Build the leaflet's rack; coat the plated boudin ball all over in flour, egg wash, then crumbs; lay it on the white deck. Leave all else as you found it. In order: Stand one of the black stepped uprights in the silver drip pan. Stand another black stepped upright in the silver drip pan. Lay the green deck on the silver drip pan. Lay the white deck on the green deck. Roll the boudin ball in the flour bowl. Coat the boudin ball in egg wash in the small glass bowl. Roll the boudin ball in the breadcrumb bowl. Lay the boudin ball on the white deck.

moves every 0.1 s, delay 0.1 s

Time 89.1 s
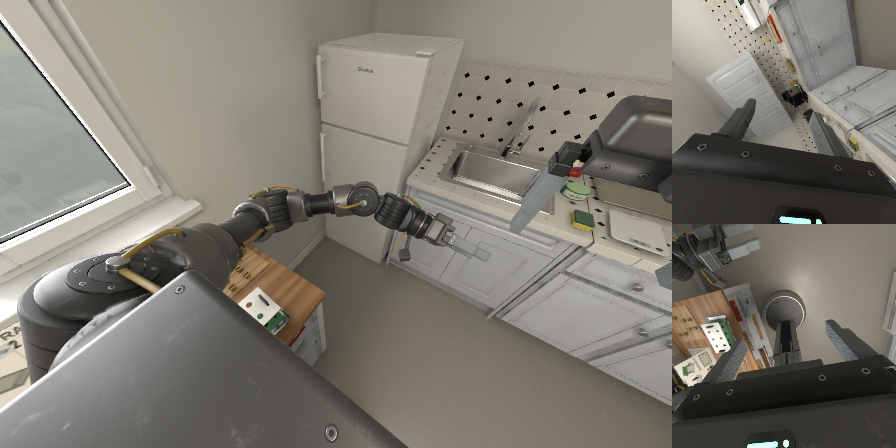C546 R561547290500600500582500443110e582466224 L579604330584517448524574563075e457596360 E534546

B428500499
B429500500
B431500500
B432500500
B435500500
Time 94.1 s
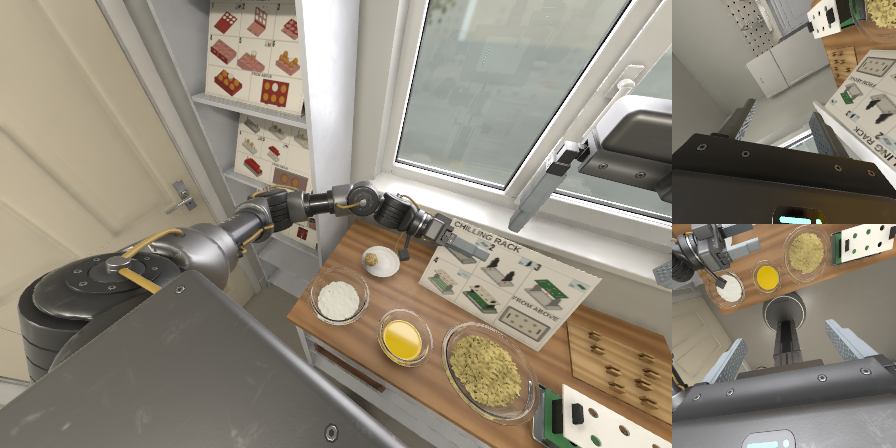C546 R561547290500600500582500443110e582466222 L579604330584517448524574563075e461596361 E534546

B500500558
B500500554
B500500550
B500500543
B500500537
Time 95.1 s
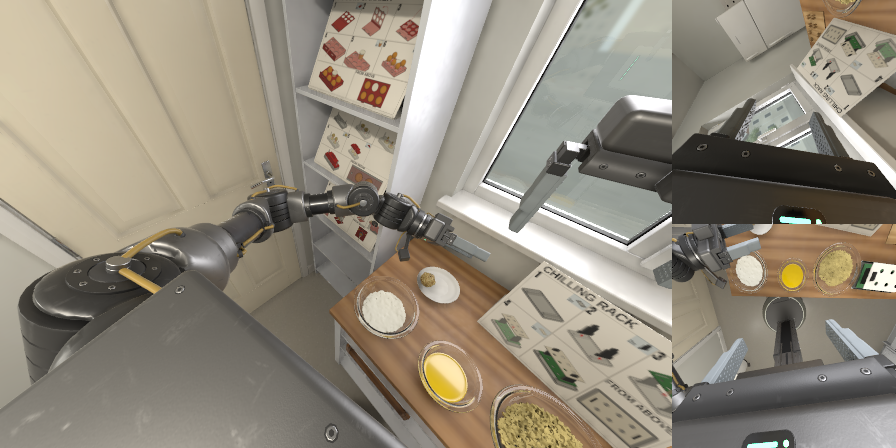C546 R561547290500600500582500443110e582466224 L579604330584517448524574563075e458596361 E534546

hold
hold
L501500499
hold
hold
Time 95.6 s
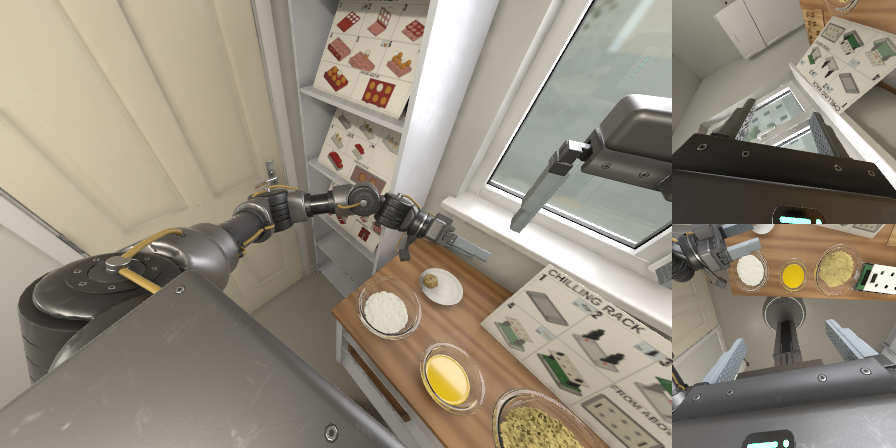C546 R561547290500600500582500443110e582466225 L579604330584517448524574563075e457596361 E534546

hold
R500501500 L500501500
R500504500e500504500 L500504500e500504500
R500509499e500509500 L500508499e500509500
R500513500e500514499 L500513500e500514500
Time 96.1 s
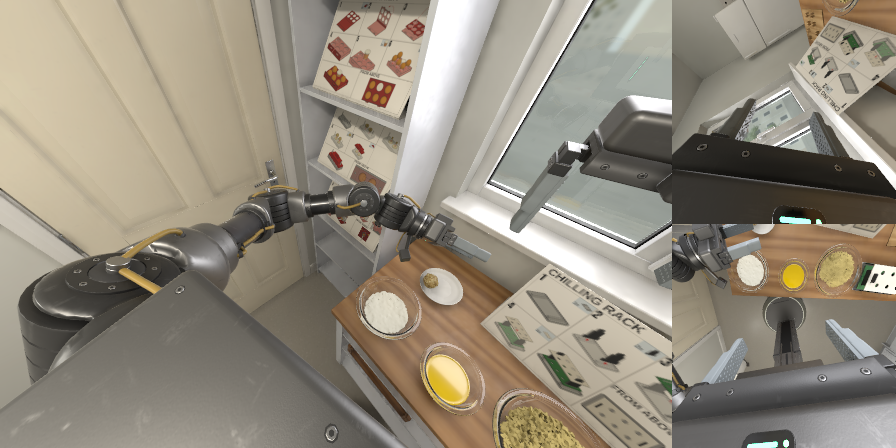C546 R561547290500600500582500443110e582465225 L580604330584517448524574563075e458596361 E534546

R500517500e500518499 L500517500e500518500
R500522500e500521500 L500522500e500521500
R500526500e502523501 L500526500e500524499
R500526500e502523502 L500527500e500524499
R500525500e502523502 L500525500e500524499
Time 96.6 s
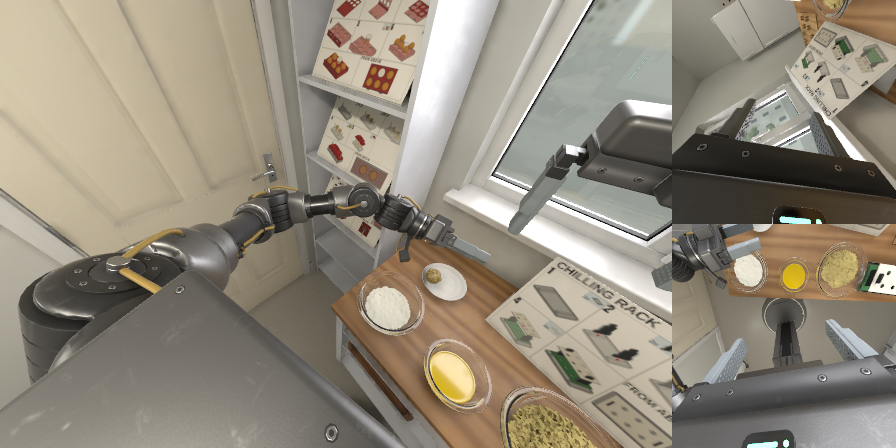C546 R561548290500600500582500443110e582465225 L580605330584517448524574563075e458595360 E534546

R500523500e501522500 L500523500e500523500
R500522499e500522500 L500522500e500522500
R500521499e499522499 L500521499e500521500
R500521500e500522500 L500521500e500522500
R500522500e500522500 L500522500e500522500
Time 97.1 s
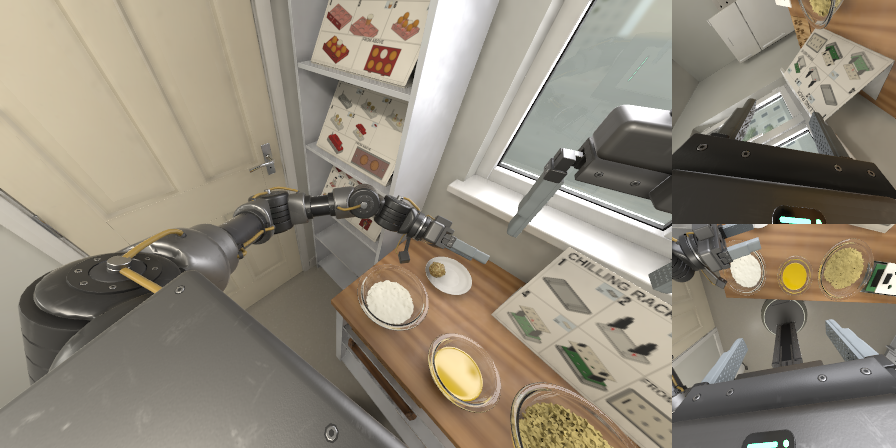C546 R561548290500600500582500443110e583466225 L580606330584517448524574563075e458597360 E534546

R500522500e500522500 L500522500e500522500
R500521500e499522500 L500521500e500521500
R500522500e500522500 L500522500e500522500
R499522500e500522500 L500522500e500522500
R500521500e500522500 L500520500e500522500
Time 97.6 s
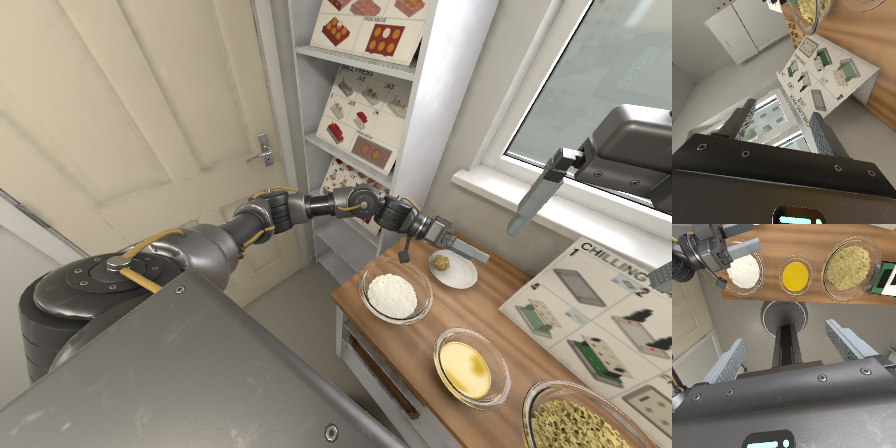C546 R561549290500600500582500443110e583466225 L580606330584517448524574563075e458597360 E534546

R500522500e500522500 L500521500e500522500
R500522499e500522500 L500522499e500522500
R500522499e500522500 L500523499e500522500
R500521500e500522499 L500521500e500522500
R500521500e500522500 L500521500e500522500
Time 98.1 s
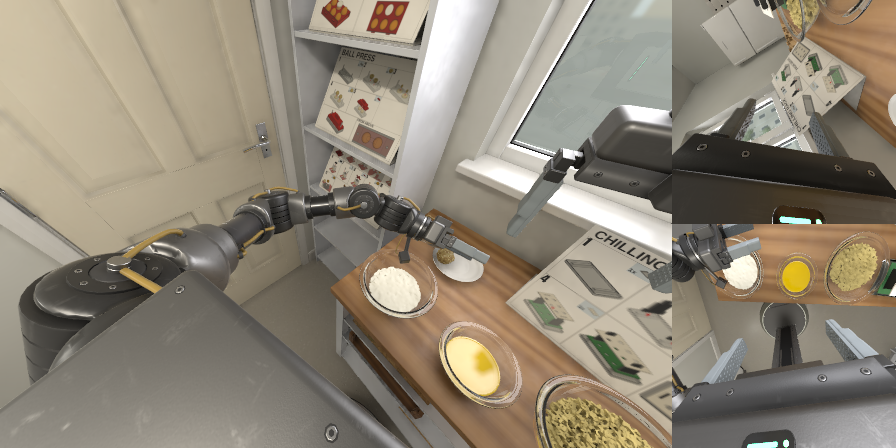C546 R561549290500600500582500443110e583465225 L580606330584517448524574563075e458596360 E534546

R500521500e500522500 L500521500e500521500
R500523500e500522500 L500523500e500522500
R500522500e499522500 L500521500e500522500
R500522500e500522500 L500522500e500522500
R500522500e500522500 L500522500e500522500
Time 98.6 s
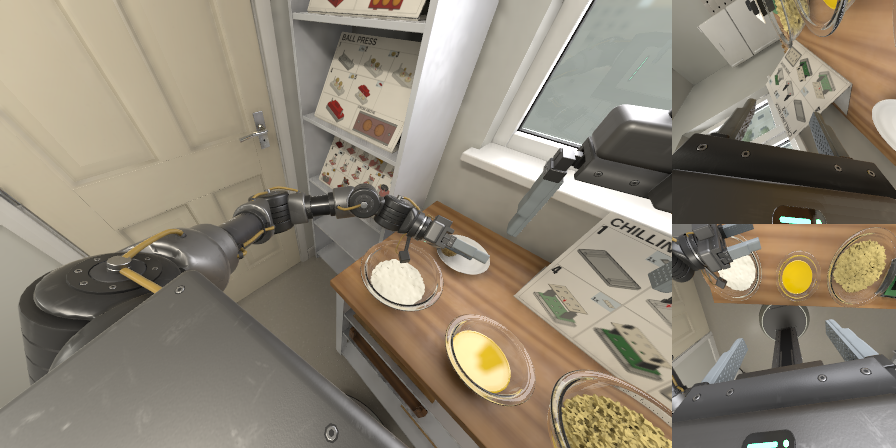C546 R561549290500600500582500443110e583465225 L580605330584517448524574563075e458596360 E534546

R500521499e500522500 L500522500e500522500
R500520499e500522499 L500521500e500522500
R500518500e498521498 L500518499e500520501
R500514500e497519498 L500514499e500517502
R499509500e498512498 L499508500e500511501
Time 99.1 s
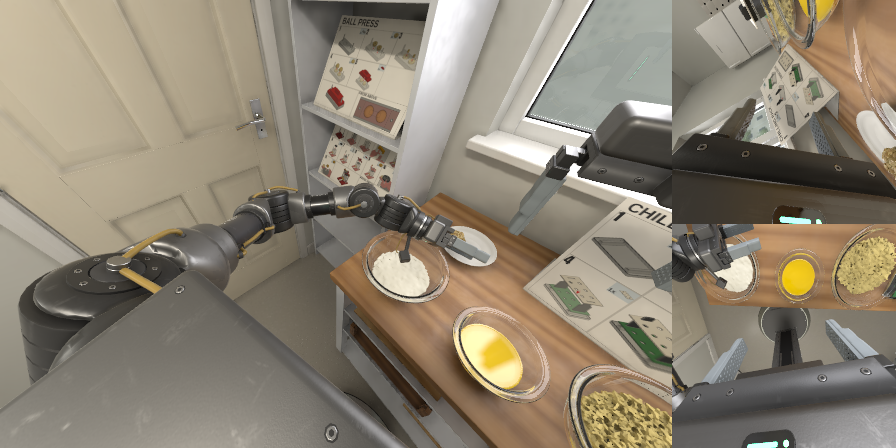C546 R561547290500600500582500443110e582466225 L580604330584517448524574563075e458596360 E534546

L499504500
L500501500
hold
hold
hold
L503501500503502502500
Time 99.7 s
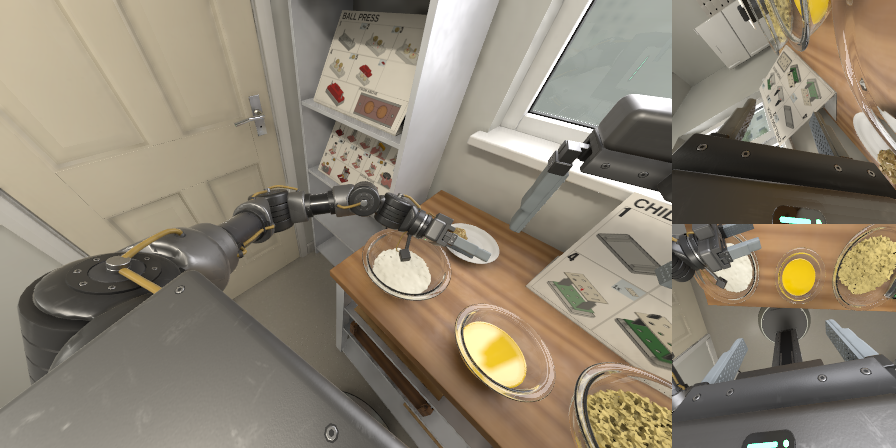C546 R561547290500600500582500443110e582466225 L580604330584517448524574563075e458596360 E534546

L507501500507504505500
L512500500510506508500
L515501500512507510500
L516501501514508511500
L515501503515508511500
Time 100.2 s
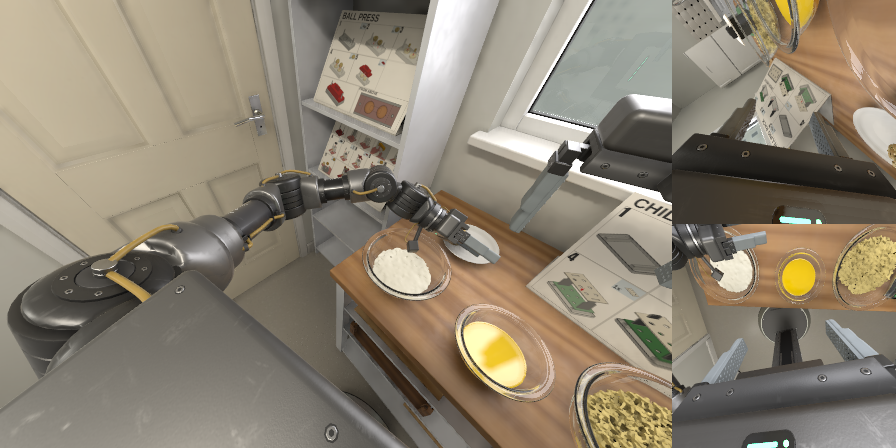C546 R561547290500600500582500443110e582466225 L584604330577533445522567571075e466587363 E534546

L514500506515508511500
L512500510515508510500
L511500516516508510500
L510501521517508510500
L508501527517507509500
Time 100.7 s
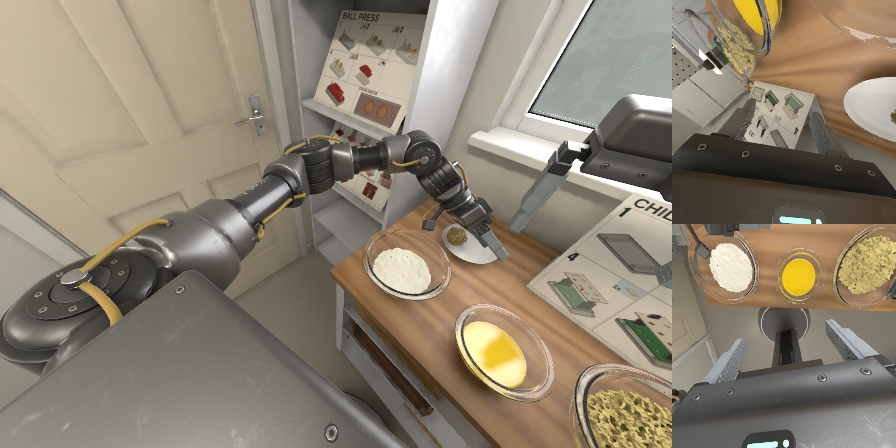C546 R561547290500600500582500443110e582466225 L591605335561560447523550583075e484566363 E534546

L506502533517507508500
L503506538518506508500
R500500500 L500512540518506507500
L497519542519505506500
L495525543519505505500
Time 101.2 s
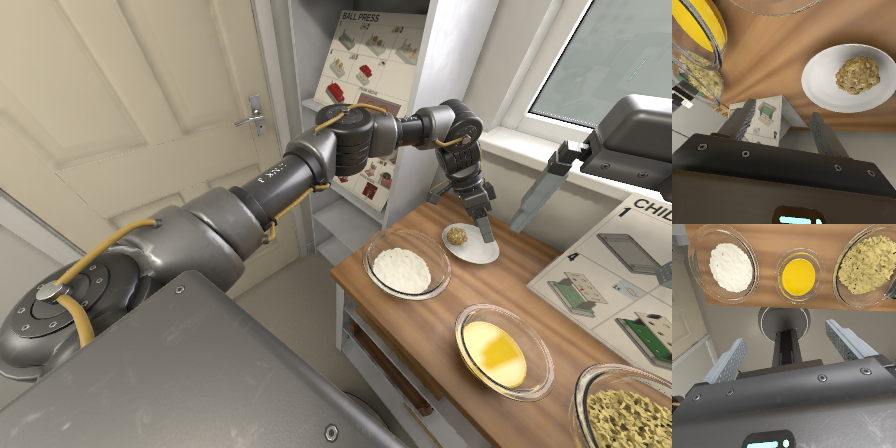C546 R561547290500600500582500443110e582466225 L593609355545582465529524593075e504546352 E534546

L494529541518504504500
L493531538517504504500
L494526530514503503500
L496520522510502502500
L497511512506501501500
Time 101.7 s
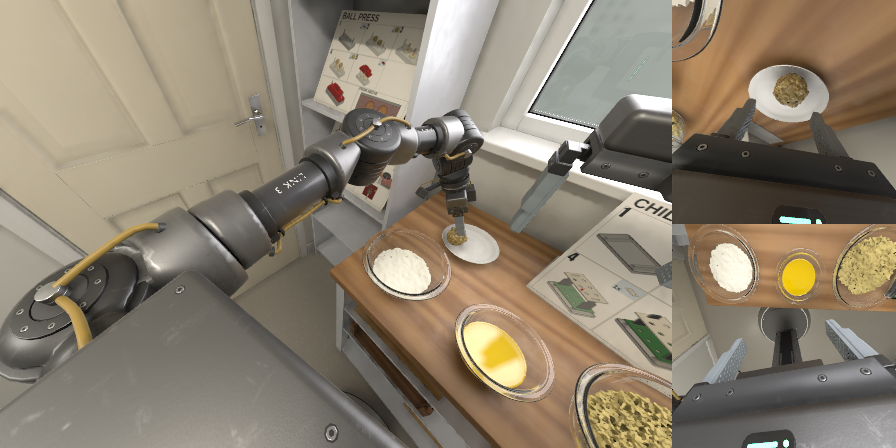C546 R561547290500600500582500443110e582466224 L590621371539591483534503594075e510548347 E534546

L499505504
hold
hold
hold
R505509507501503503500
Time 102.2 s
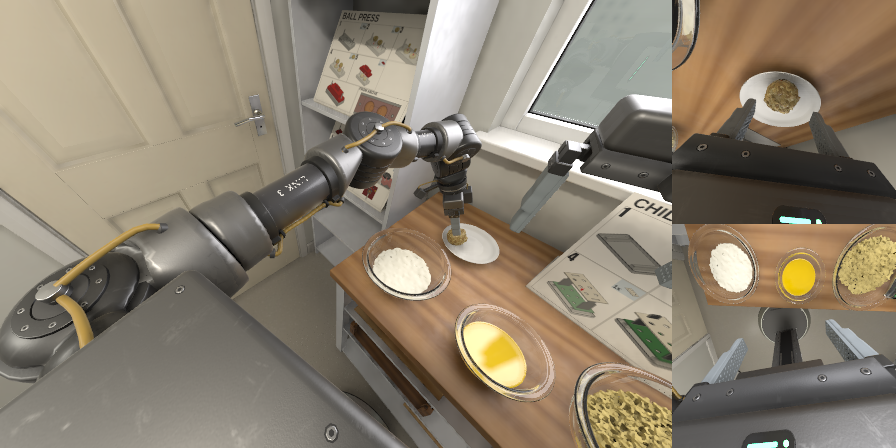C546 R561547290500600500582500443110e582466225 L590623373538591486535500594075e511549346 E534546

R510518515502507505484
R516528524503511508500
R520534530504513510467
R522538533505514512500
R522538533505514512471 L500500500
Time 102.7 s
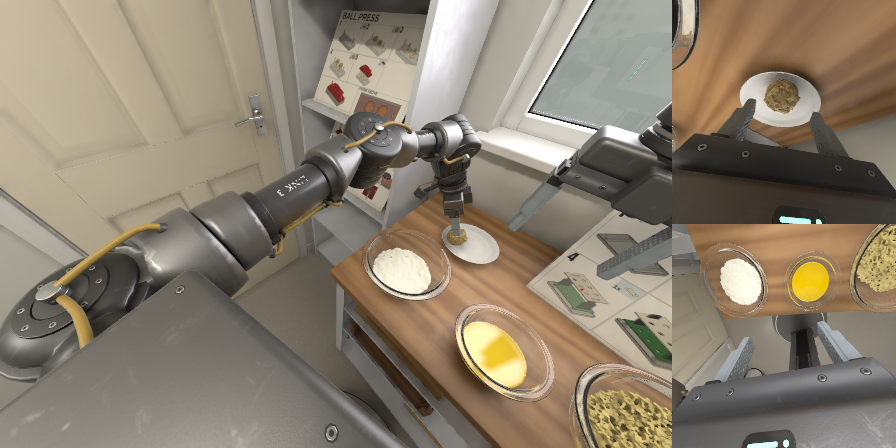C546 R568559300488599505572512431082e593473232 L590623373538591486534500594075e511549346 E534546

R522538534505515512500
R523538535505515512479
R523537535505514512500
R524537535504514512479
R524536535503513513500
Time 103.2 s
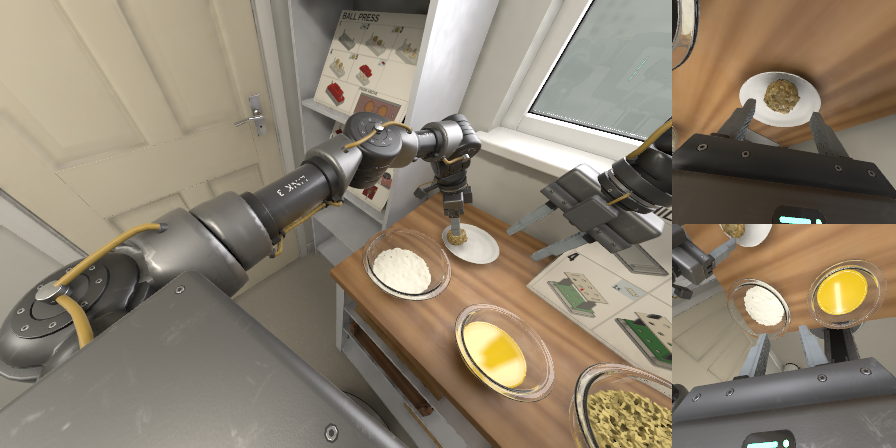C546 R580579319469593519546532417028e615495244 L590623373538591486534500594075e511549346 E534546

R524536535503513513481
R525536535503513513500
R525536535504512512489
R525536535504513512500
R524536535505513512500
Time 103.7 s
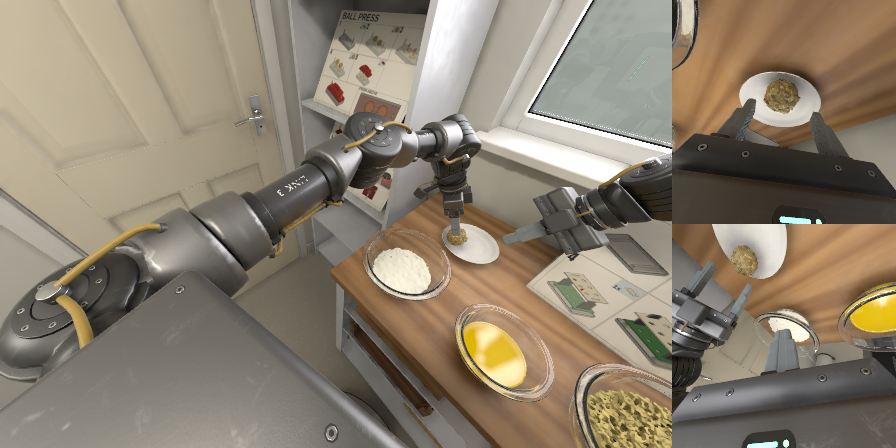C546 R591596335456585530522542412000e625514250 L590623373538591486534500594075e511549346 E534546

R524537536505514511500
R524538536506514511500
R523538536507514510500
R522539536507514510500
R517540536506513509500
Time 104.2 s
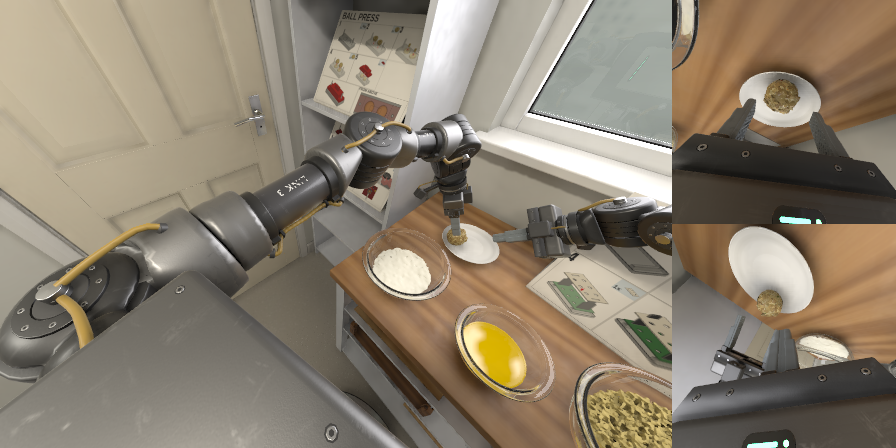C546 R603615352450572547492551414000e630539256 L590623373538591486534500594075e511549346 E534546

R512540533505512508500
R503538528504508505500
R495532521 L500502500500500500496
R491523514 L503511497
R493516509501501500500 L506522493500500500493e506514495
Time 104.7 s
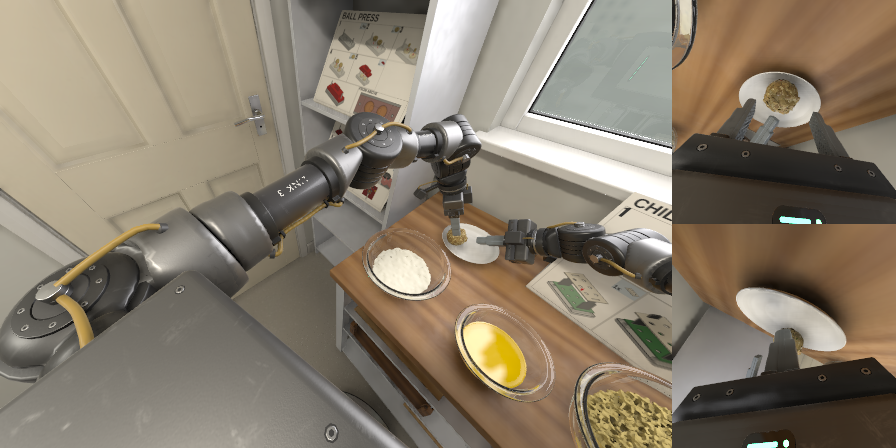C546 R606634366450565558476554419000e624562265 L590623373538591486534500594075e511549346 E534546

R497512504 L509527492e510518491
R499511502 L510526494e513520487
R500507500 L510523496e515521483
L508520497e514520483
L505513500e508512490
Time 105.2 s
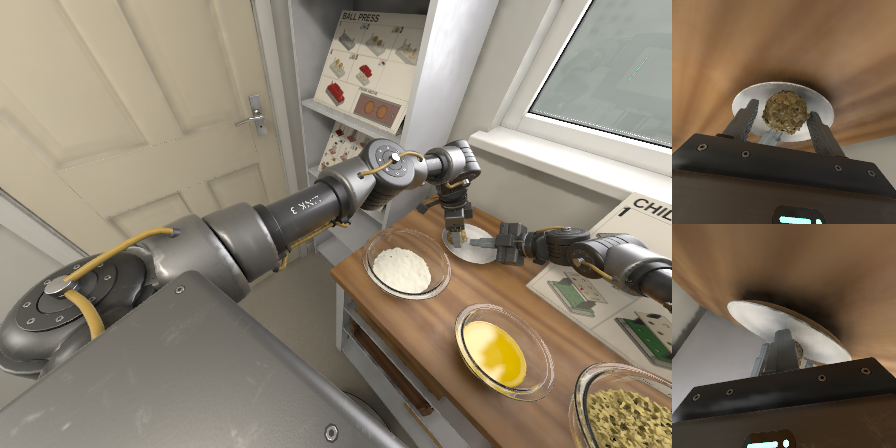C546 R605638368451564559475555420000e621567268 L594635370538591486534500594068e517558341 E534546

L503506501500500500497
L501501501
L501500500500500500475
hold
L500500501
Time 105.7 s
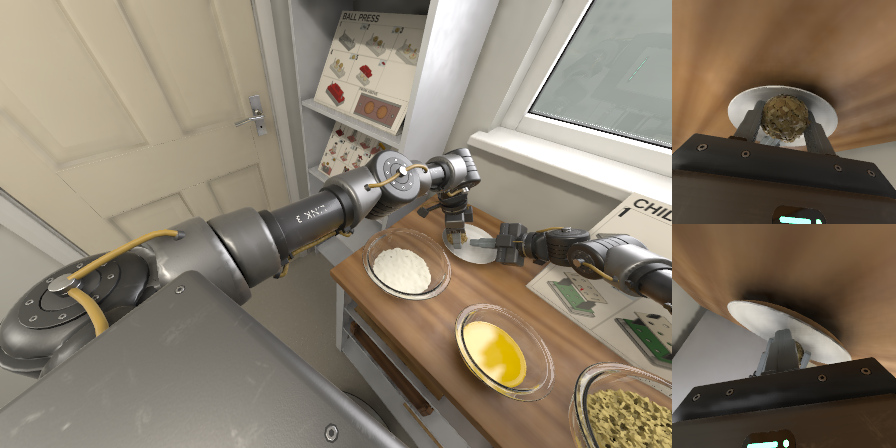C546 R605638368451564559475555420000e621567268 L595638370538591486534500594046e519561338 E534546

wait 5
L500501501
hold
hold
hold
L498496502
L496491502
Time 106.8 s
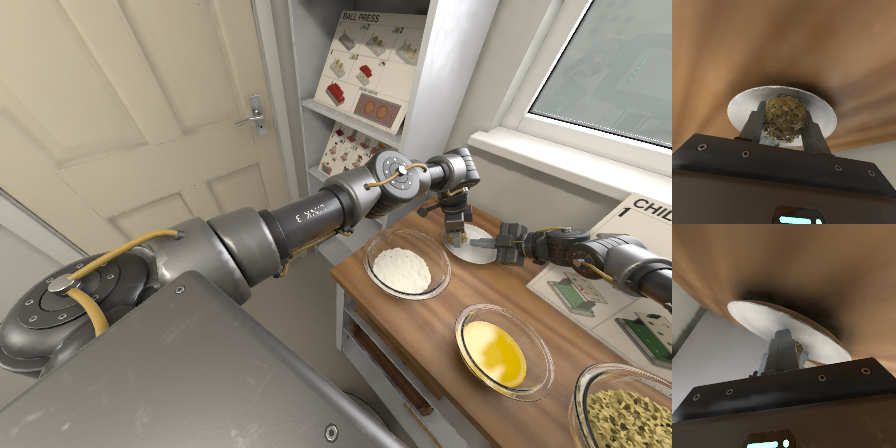C546 R605638368451564559475555420000e621567268 L595638370538591486534500594044e518561339 E534546

L495487503
L494487503
L493483503
L492480503
L491479503
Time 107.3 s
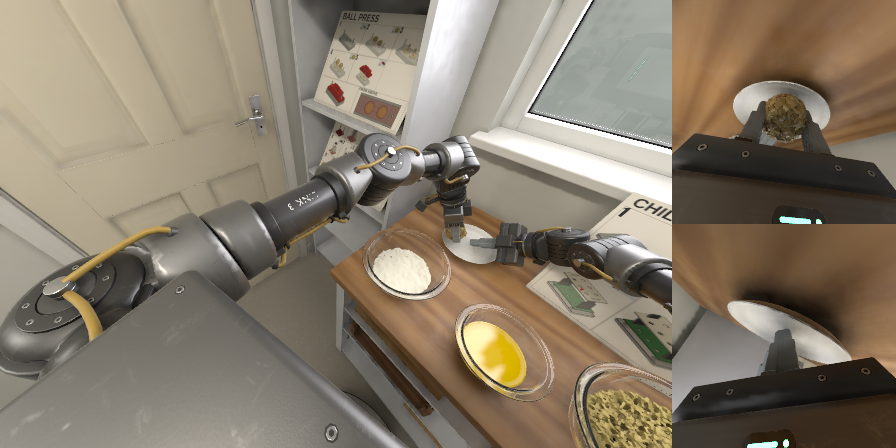C546 R605638368451564559475555420000e621567268 L592632371538591486534500594044e514555343 E534546

L492481504
L495488503
hold
hold
hold
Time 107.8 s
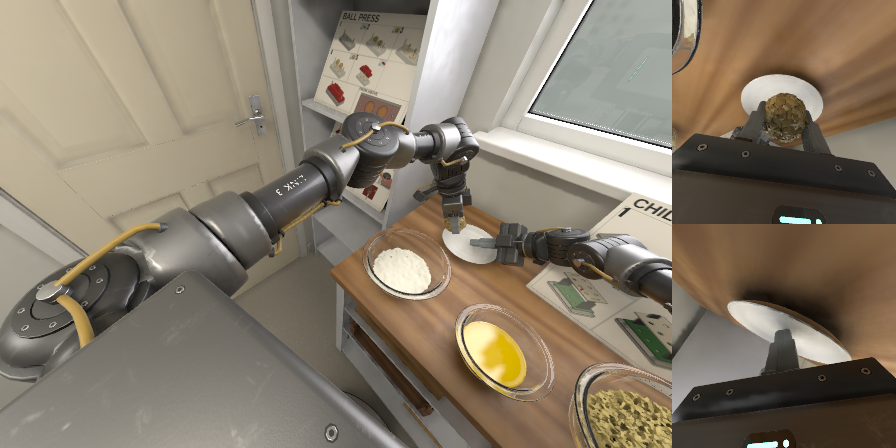C546 R605638368451564559475555420000e621567268 L589624372538591486534500594044e510549348 E534546

R501496498
R503486495
R506472489499499499500
R507464481499498498500
R501459473498494496500
